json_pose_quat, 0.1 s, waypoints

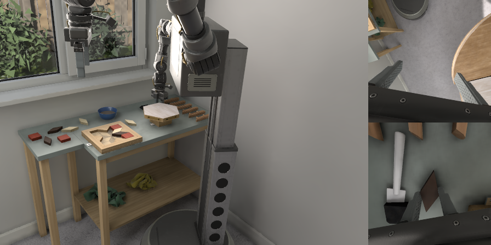R 134 -619 27, 0 0 -100, -67 74 0, 36. L 466 404 602, 0 0 -100, 0 100 0, 110. Base. Camera 336 1384 892, -17 -89 -43, -99 16 6
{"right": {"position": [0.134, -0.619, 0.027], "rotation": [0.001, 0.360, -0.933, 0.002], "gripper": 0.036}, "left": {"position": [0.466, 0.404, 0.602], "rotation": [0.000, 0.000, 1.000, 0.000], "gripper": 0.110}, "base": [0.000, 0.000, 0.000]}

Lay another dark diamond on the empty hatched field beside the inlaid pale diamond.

{"right": {"position": [0.145, -0.617, 0.070], "rotation": [0.000, 0.362, -0.932, 0.002], "gripper": 0.000}, "left": {"position": [0.466, 0.404, 0.603]}}
